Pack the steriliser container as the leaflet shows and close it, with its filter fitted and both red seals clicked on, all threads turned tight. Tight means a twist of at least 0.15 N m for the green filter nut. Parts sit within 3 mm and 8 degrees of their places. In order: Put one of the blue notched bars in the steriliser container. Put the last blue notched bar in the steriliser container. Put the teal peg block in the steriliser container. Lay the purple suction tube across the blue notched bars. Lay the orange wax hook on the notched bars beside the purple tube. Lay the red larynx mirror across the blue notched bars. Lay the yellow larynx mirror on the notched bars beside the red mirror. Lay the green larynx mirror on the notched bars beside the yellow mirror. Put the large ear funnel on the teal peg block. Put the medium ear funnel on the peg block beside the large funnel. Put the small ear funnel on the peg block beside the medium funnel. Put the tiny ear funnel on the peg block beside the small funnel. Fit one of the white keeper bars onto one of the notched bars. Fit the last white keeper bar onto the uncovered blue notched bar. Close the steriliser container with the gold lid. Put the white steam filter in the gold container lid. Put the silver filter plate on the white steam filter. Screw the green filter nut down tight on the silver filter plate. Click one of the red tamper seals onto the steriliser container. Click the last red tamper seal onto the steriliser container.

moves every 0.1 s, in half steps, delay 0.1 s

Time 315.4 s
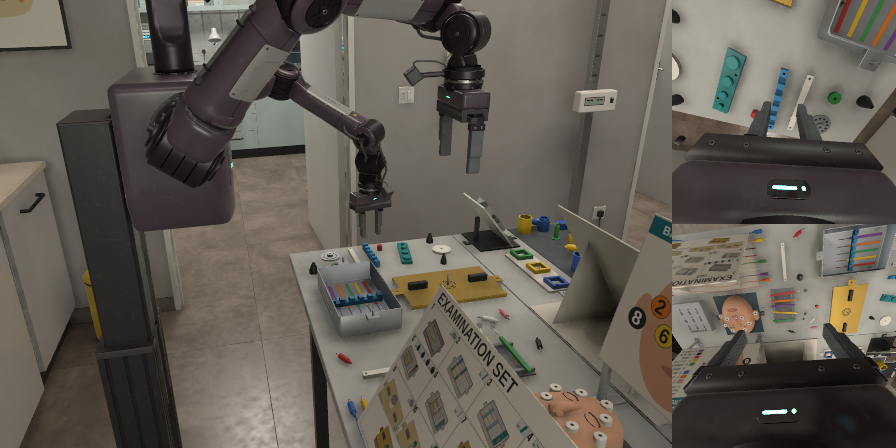C522 R551567483500600500482500598110e486494441 L522656614500600500404500470036e460547628

L504528523500514500500e511528494
L500520506
L499510497
hold
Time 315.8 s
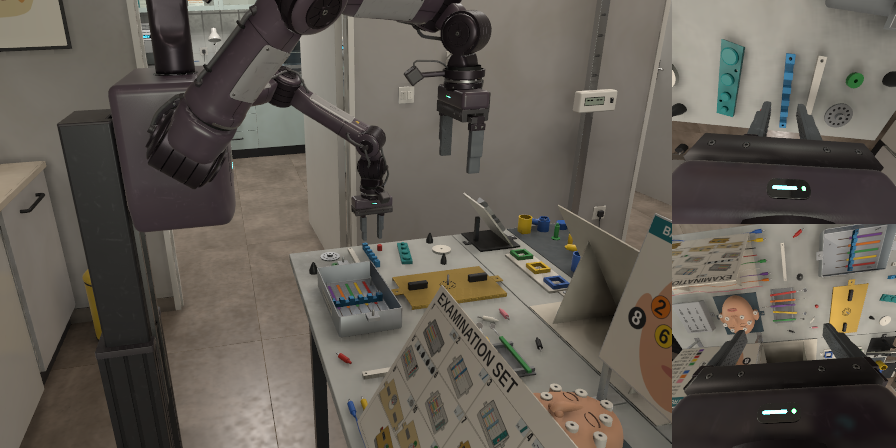C522 R551567483500600500482500598110e486494441 L523661617500600499403500476036e461550627

L497500497
hold
hold
hold
L494514498
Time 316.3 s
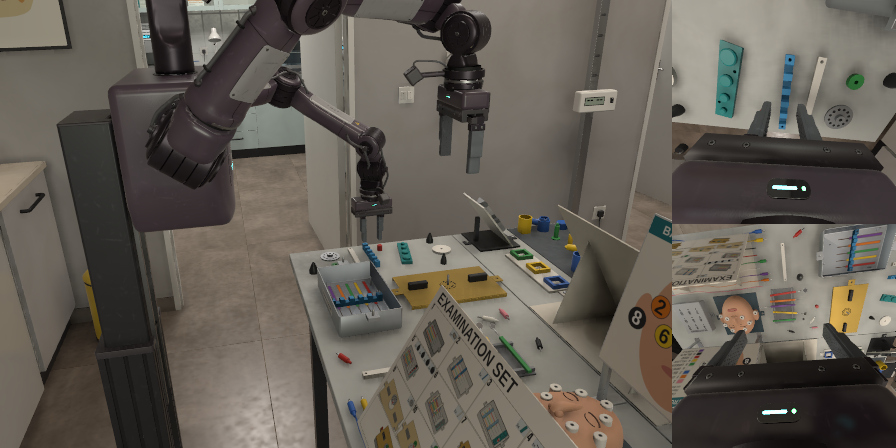C522 R551567483500600500482500598110e486494441 L523662617500600500403500476036e461551627

L493532495500502500500
L495542496
L496542499
L496534499
